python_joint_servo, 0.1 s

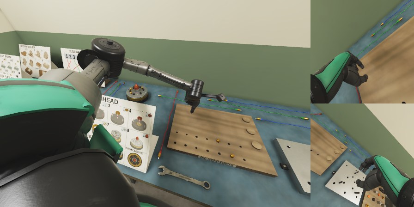R joints 70 47 -40 76 73 -81 -13, 601 -301 307, 1 0 -100, 87 50 1, 31, tips 15 23 124, 24 70 125, 6 70 125, -10 40 66, -21 39 60. L joints 98 48 -117 100 50 -63 93, 548 231 107, 0 0 -100, -92 -40 0, 12, tips 15 -28 124, 15 -66 126, 7 -44 74, -10 -40 66, -21 -39 59. Torso joints 374. Base. Head 43 40. Camera 71 58 560, 54 52 -66, 69 -73 -1
right.servo_j([1.222, 0.821, -0.705, 1.318, 1.280, -1.407, -0.219])
right.gripper.move(0.031)
right.move_thumb(0.015, 0.023, 0.124)
right.move_index(0.024, 0.070, 0.125)
right.move_middle(0.006, 0.070, 0.125)
right.move_ring(-0.010, 0.040, 0.066)
right.move_little(-0.021, 0.039, 0.060)
left.servo_j([1.708, 0.830, -2.049, 1.744, 0.868, -1.096, 1.616])
left.gripper.move(0.012)
left.move_thumb(0.015, -0.028, 0.124)
left.move_index(0.015, -0.066, 0.126)
left.move_middle(0.007, -0.044, 0.074)
left.move_ring(-0.010, -0.040, 0.066)
left.move_little(-0.021, -0.039, 0.059)
torso.move(0.374)
base.move(0.000, 0.000, 0.000)
head.move(0.758, 0.706)

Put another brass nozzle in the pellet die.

right.servo_j([1.225, 0.821, -0.704, 1.318, 1.281, -1.411, -0.218])
left.servo_j([1.679, 0.675, -2.028, 1.748, 0.859, -1.179, 1.737])
left.gripper.move(0.013)
torso.move(0.372)
